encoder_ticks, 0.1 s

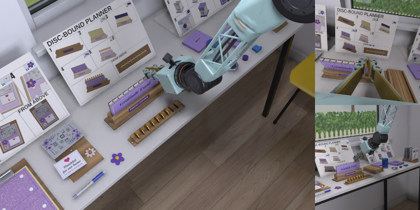R joints -9 61 96 16 -34 -7, 1107 126 150, 82 -2 -57, -3 -100 0, 4. Torso joints 242. Camera 374 698 1186, 46 -37 -80, -69 -72 -6
1941,2748,3144,2231,1667,1968,4,242

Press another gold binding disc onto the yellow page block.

1941,2747,3142,2234,1678,1965,0,242
